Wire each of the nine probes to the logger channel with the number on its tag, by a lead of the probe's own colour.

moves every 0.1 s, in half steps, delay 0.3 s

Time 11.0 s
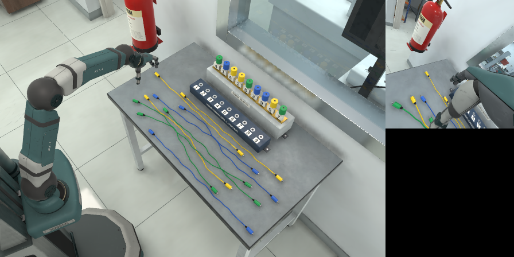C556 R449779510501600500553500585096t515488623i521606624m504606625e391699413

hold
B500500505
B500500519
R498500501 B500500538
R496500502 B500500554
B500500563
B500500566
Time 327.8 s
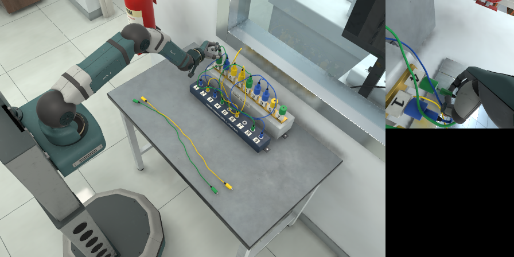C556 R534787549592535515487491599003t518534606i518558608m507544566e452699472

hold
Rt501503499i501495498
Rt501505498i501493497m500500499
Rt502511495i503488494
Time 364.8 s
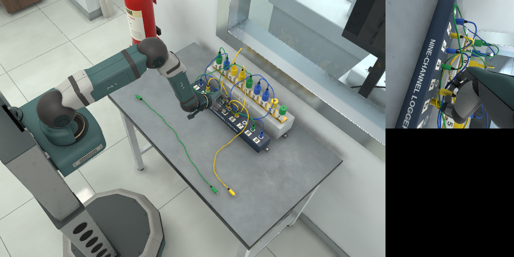C556 R541812487580557482522500598003t518534606i519558607m507545563e468696452

R501500502505504506500
R503502501511508513500
R503504501515514517500
R503506501519516522500
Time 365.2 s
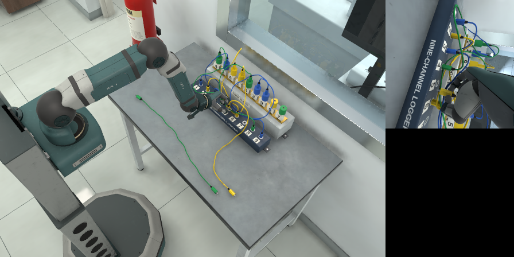C556 R541812487580558482522500597003t517534606i518558608m507545563e468696452

R504506503522520523500m500500501
R504506503522520523500t501503499
R505510502516516519500
R506512504511510513500
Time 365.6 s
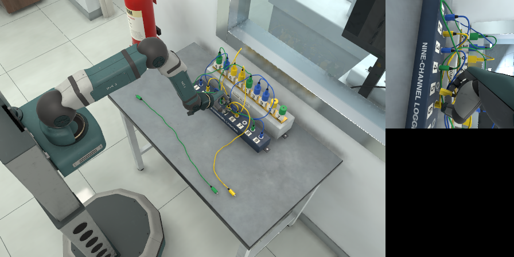C556 R541814487569570482533492594003t517534606i518558608m507545563e468695452

R504508505505506506500
hold
hold
R505502502500500500500
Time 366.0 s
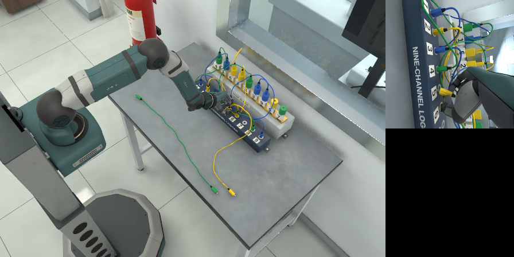C556 R542816488559579484543486589003t518534606i518558608m507545564e468696451

R513502505
R516502506m500499501
R514500506
R514500506
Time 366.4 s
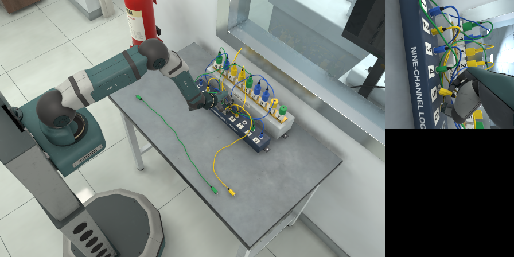C556 R542817488558580484544486589003t518533606i518558608m507545564e468697451

R514500506
hold
hold
R500500500
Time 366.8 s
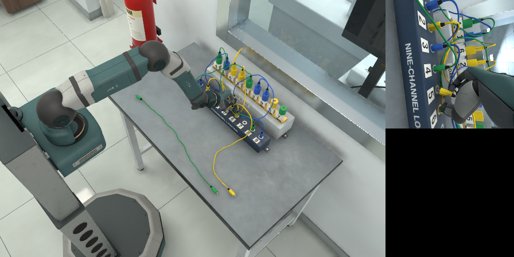C556 R546817490558580483544486589003t518533606i518558608m507544565e469698451

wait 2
R503502501497498499500
R504504503492494497500
R500502504490490489500
R495500504489486478500
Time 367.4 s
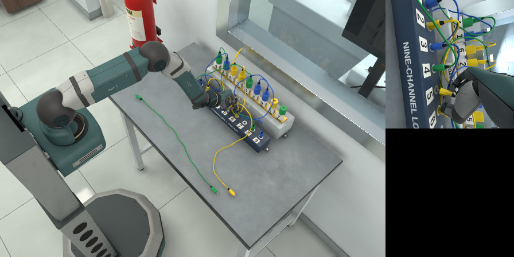C556 R546817490558580483544486589003t518533606i518558608m507544565e469699451

R493502504489484472500
R491502504490484469500t500505498m500501500
R491504504490486471500i501495498m500501499
R491504504491488473500t500506497i501494497
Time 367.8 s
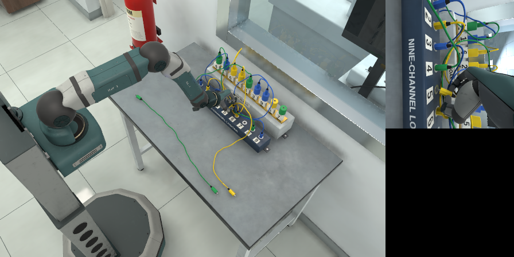C556 R546817491566574483537489592003t518533606i518558608m507544565e469700452

R492506502494490474500t501507497m500500499
R493508499495492476500t501508497i501493497m500500499
Rt501507497
R496506500497498495500
